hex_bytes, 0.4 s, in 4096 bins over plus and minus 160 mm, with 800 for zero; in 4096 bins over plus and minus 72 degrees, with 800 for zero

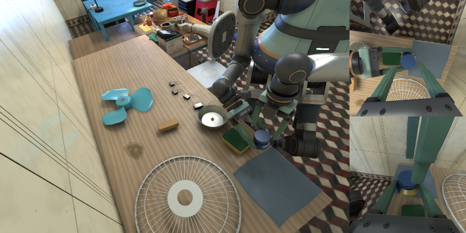R 232 559 349, 49 45 -75, -84 0 -55, 58. L 230 488 344, 0 100 1, 68 1 -73, 64. Camera 647, -9 75 65, 99 11 0

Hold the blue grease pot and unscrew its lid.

8008007FF8008008006538037F5828800800800333
